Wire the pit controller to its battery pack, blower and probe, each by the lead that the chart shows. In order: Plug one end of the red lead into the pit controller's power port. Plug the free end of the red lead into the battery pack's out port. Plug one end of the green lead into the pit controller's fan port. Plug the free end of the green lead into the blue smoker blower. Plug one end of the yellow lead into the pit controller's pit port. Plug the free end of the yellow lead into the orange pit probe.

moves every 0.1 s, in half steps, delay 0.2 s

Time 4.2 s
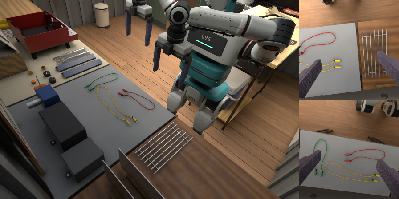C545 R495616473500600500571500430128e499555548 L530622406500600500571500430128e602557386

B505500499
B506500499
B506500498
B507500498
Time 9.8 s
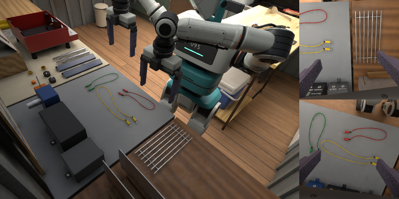C545 R478617445500600500577500436128e476555521 L519622381500600500577500436128e591557367

hold
hold
hold
hold
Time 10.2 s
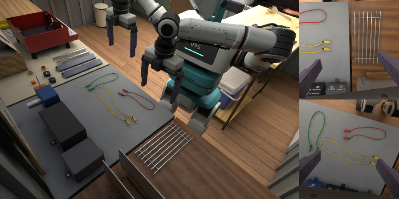C545 R478617445500600500577500436128e475555520 L519622381500600500577500437128e593557368

R496500502500502500500
R491500506500506500500
R488502512499510502500
R482502517497516501500e504506521
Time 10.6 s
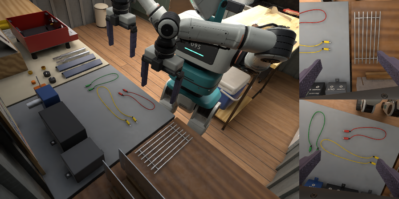C545 R477617445500600500576500435128e475555520 L519622381500600500577500437128e593557367

R478502521497520501500e507506528
R473504525497524501500e506510529
R470508531497528501500e505516534
R469510535497532501500e506518536
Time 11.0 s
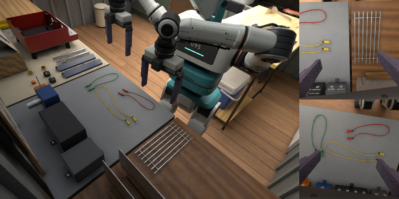C545 R472617450499600498565499424128e476557526 L519622381500600500577500437128e593557367

R467514538498536499500e505522541
R468518541497538498500e504528543
R470522541495540497500e505534545
R475528541496540495500e504540543
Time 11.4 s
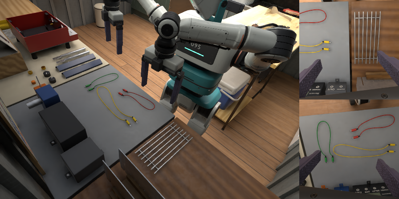C545 R465620458500600495543496410128e477563535 L519622381500600500577500437128e593557367

R479534539496540491500e502544539
R485540533496540491500e500548535
R490546527497540489500
R496550521498538487500
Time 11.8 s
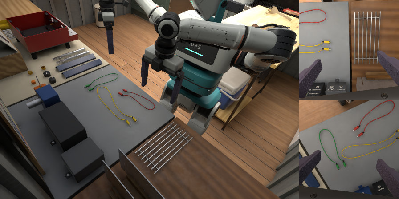C545 R461628466504599490512490401128e477573544 L519622381500600500577500437128e593557367

R502554513499534486500e490560520
R510556504499532486500e485566509
R516556493501530487500e481566500
R521554485503526488500e477562491
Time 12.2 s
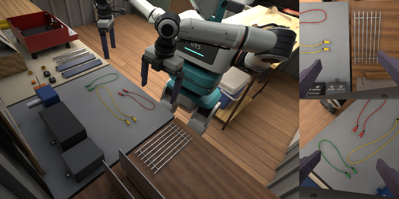C545 R461638469510599487487488402128e476583548 L519622381500600500577500437128e593557367

R525552478504524486500e474560484
R529550471505520489500e472552476
R533546466507516493500
R535540463509514494500
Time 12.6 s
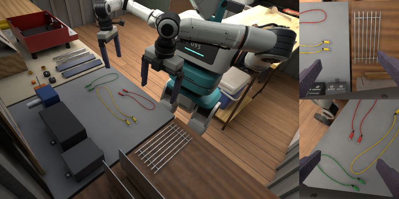C545 R466650465518597486466493406128e472597547 L519622381500600500577500437128e593557367

R535536463509512496500e471532456 Le500500500
R531532465510510499500e472516454
R532528463511508505500e469510448
R529524468512506507500e472506446
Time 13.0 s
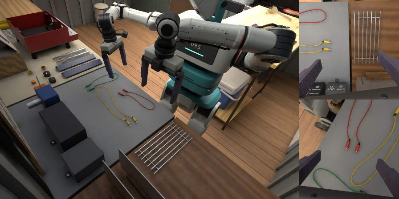C545 R472658458520597490457500410128e465607539 L519622381500600500577500437128e593557368

R523520474511508509500e476496450
R518516478510506511500e480488452
R513512482509506515500e482486454
R508510486509506515500e483480455
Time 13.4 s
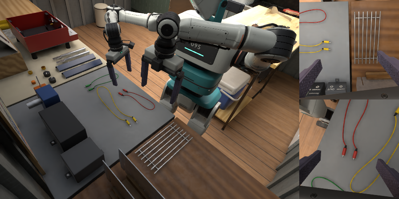C545 R479664450513599499451506413128e458607524 L519622381500600500577500437128e593557368

R502508489508506517500e488476458 Le500500500
R498506492508506517500e491474461
R496504495507506516500e494476464
R492502498506504518500e495472474
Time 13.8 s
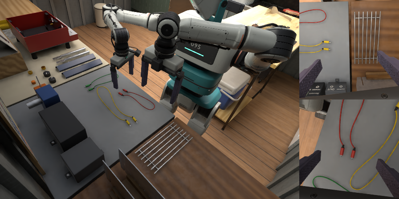C545 R479666448500600506446506416128e455602514 L519622381500600500577500437128e593557368

R491500499504504517500e497474477
R491498499503504514500e499478478
R490498501503504511500e500482484
R492498502504504509500e499486486
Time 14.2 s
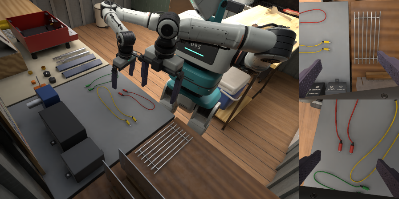C545 R478666447490599510443502418128e454598510 L519622381500600500577500437128e593557368

R494498501503502507500
R496500500
R497500501501500503500
hold
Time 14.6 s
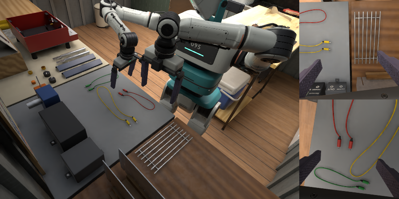C545 R476666447484598512442500419128e454595507 L519622381500600500577500437128e593557368

hold
R500504500498500499460 L503500499
R500518500498502499460e501500503 L512502491499498502500
R500536500500502500460 L527502479
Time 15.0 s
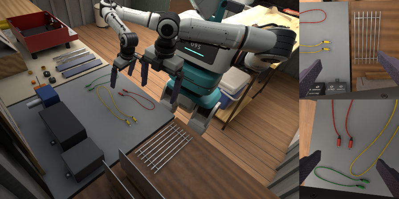C545 R476666448483598512441500419128e454594506 L519622381500600500577500437128e593557368

R501552498 L547504465496496502500
R501562498500500500460 L562508456495494504500
R501554498500500500460 L572508448492494505500e582498473
R500538500498500499460 L577508444493494503500e588502479
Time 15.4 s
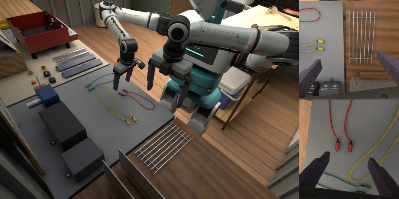C545 R476677447483598512441500420069e454598505 L528623374497600497579500439128e604557362

R502520501498500499476 L578508442493492503500e589508482
L578510442493492503500e590516483
L579508443493494503500e588520486
L579508443493494503500e587524492
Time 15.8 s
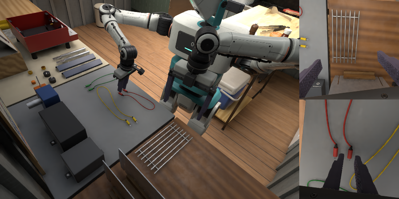C545 R476682448484598512441500420024e454600505 L545625361494599492582501443128e624559358

L577508444493492503500e585528496
L577508444492492502500e582530501
L573508446492494502500
L563506454493494503500
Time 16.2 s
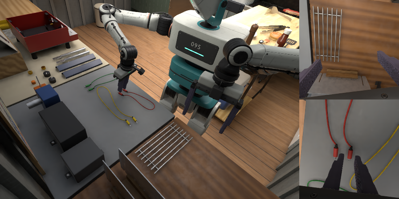C545 R476682448484598512441500420024e454600505 L560627350491599487585501447128e639564356

L547506465
L531504477496496500500
L515502488
hold
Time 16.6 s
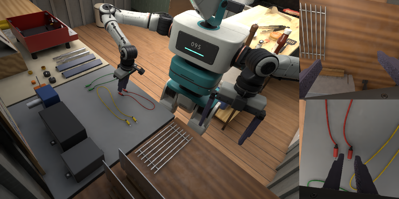C545 R476682447484598512441500420024e454600505 L573629340489598482587501451128e655572357

hold
hold
R498516499
R497532498
R499538497500498500500
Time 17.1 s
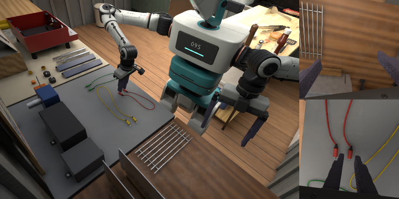C545 R476683447484598512441500420024e453601505 L574629340490598482587500451128e655572357

R499536497
R500530500
R499522502
R500512500
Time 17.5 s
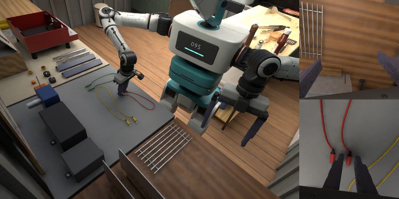C545 R476691447484598512441500419024e453604503 L574629340490598482587500451128e655572357

hold
L500500500
hold
R500502500500500500476
hold
R500500500
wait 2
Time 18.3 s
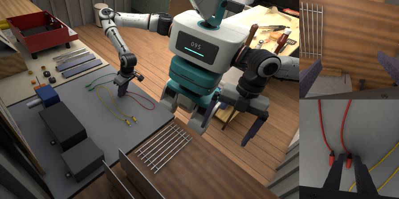C545 R476692447483598512441500419024e453604503 L574629340490598482587500451128e655572357

hold
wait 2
R499480497500498500500
R498460492500494500500e500478500 Le500500500
R494442480500488500500e500470496
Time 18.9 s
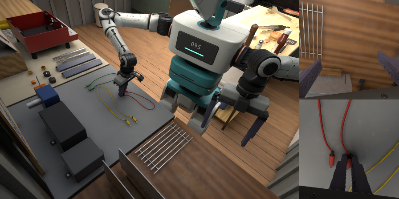C545 R476692447483598512441500419011e453604503 L574628340490598482587500451128e655572357

R489432465500478500500e501468487
R480444441500462500500e502474466
R473464418500448500500e501480452
R470484404500438500500e503490441
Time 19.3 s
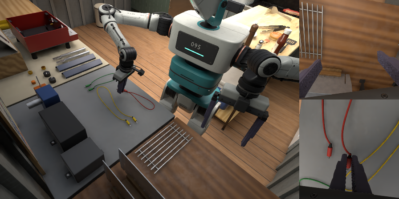C545 R474679441482598509453500412011e453597500 L574628340490598482587500451128e655572357

R469494397499434502500e504492444
R468500396499432502500
R468500396497432501500
R469502397497432501500
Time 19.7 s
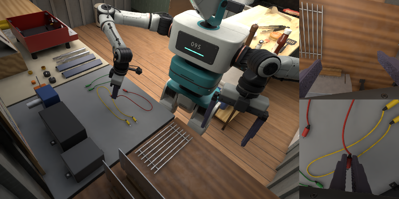C545 R468675423480598502492501400011e454596490 L574629340490598482587500451128e655572357

R469502397497434501500
R467506400497440501500e514508447
R467512409497448501500e515512448
R464520424499462502500e517520449
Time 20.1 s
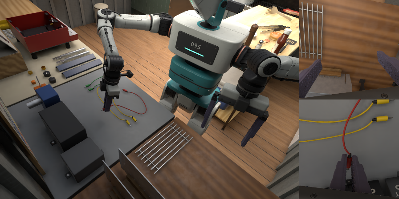C545 R460676397483598491547500412011e457597474 L574628340490598481587500451128e655572357

R462526439498476503500e516520458
R467526459498488503500e513520468
R476522474497496501500e509514477
R487514487
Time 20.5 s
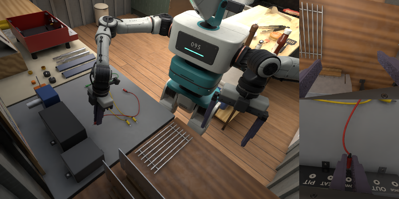C545 R453680382485598486568500426011e460602464 L574629340490598482587500451128e655572357

hold
hold
R499500502
hold
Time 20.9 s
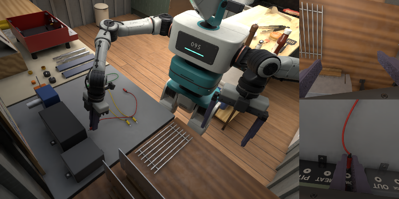C545 R450682379485598485568499427011e461602463 L574629340490598482587500451128e655572357

hold
R494502494
R489502487
R487502483
R487502483
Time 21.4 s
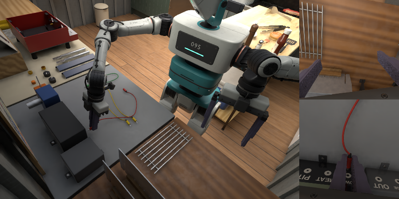C545 R449682378485598485568499427011e462603462 L574628340490598482587500451128e655572357

R484500483
R484498483
R482500487
R482500484
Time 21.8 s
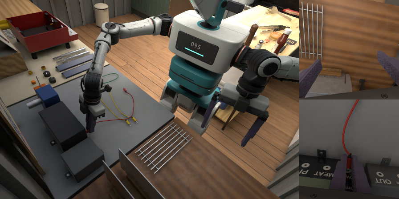C545 R447682375486598485568499427011e463604459 L574628340490598482587500451128e655572357

R481500486498500503500
hold
hold
R495500497
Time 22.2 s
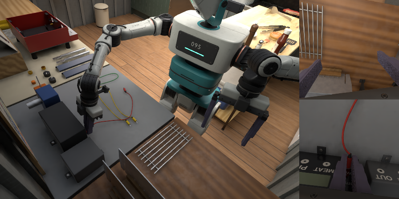C545 R445682374487598487568500427011e465605456 L574628340490598481587500451128e655572357

R499500502
R501500503
hold
hold
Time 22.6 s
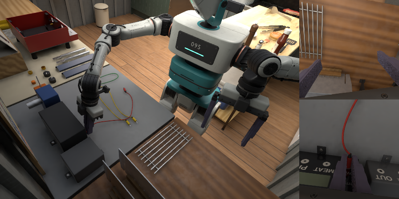C545 R445682374485598485569500427011e464605457 L574629340490598482587500451128e655572357

R499500502500500500514
R497500501500500500513
hold
hold
hold
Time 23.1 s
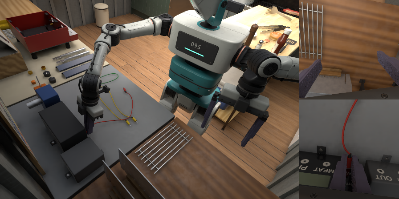C545 R445682374485598485569499427019e464605457 L574628340490598482587500451128e655572357

hold
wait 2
R505482503
R508462510500502500500
R516448528500512500500
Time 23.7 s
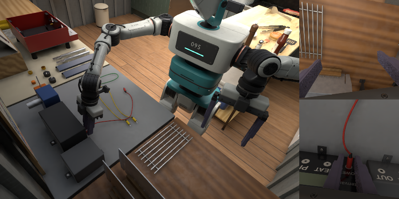C545 R445682374485598485569500427024e464605457 L574629340490598482587500451128e655572357

R525446551501522498500e480456544
R533464572501536498500e476464558
R538488591501550498500e475482564
R538504598501554498500e479488562
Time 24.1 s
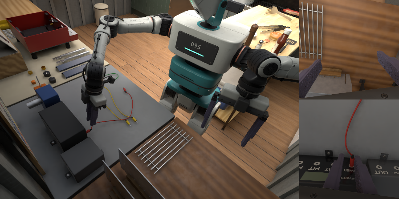C545 R450671382483598487559499419024e461598464 L574629340490598482587500451128e655572357

R538508598503556499500e483488558
R540510600503556499500
R542510601501556498500
R541510602501556498500
